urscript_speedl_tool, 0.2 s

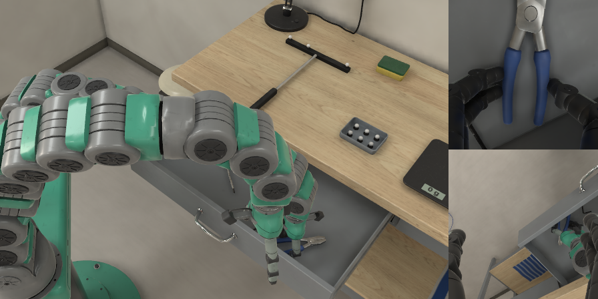R 91 871 509, 0 100 0, -24 0 97, 126, tips 0 -75 146, 12 74 147, -12 74 147. L 204 1220 715, 0 100 1, 20 1 -98, 45, tips 0 34 145, 12 -27 146, -12 -29 146. Camera 1236, 1 75 66, 100 -2 0

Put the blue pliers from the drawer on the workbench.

speedl(in_tool([0.000, 0.000, 0.000, 0.00, 0.00, 0.00]), a=5) # right
rq_move(0) # right
set_thumb([0.000, 0.000, 0.000]) # right
set_index([0.000, 0.000, 0.000]) # right
set_middle([0.000, 0.000, 0.000]) # right
speedl(in_tool([0.002, -0.001, -0.073, 0.00, 0.00, 0.00]), a=5) # left
rq_move(193) # left
set_thumb([0.000, 0.000, 0.000]) # left
set_index([0.000, 0.000, 0.000]) # left
set_middle([0.000, 0.000, 0.000]) # left
